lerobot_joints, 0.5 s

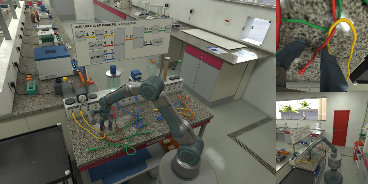R joints -41 35 95 10 42 24, 478 424 22, 3 17 -98, -17 97 17, 50. Torso joints 97. Base. Camera -462 527 962, 78 -30 -55, -34 -94 4
{"j1.pos": -40.8, "j2.pos": 35.4, "j3.pos": 94.8, "j4.pos": 9.7, "j5.pos": 42.2, "j6.pos": 24.2, "grip.pos": 56, "t1.pos": 96.7, "forward.pos": 0.0, "left.pos": 0.0, "turn_left.pos": 0.0}

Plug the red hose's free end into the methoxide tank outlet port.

{"j1.pos": -40.3, "j2.pos": 33.6, "j3.pos": 92.7, "j4.pos": 9.2, "j5.pos": 46.1, "j6.pos": 24.5, "grip.pos": 56, "t1.pos": 96.7, "forward.pos": 0.0, "left.pos": -0.2, "turn_left.pos": 0.0}
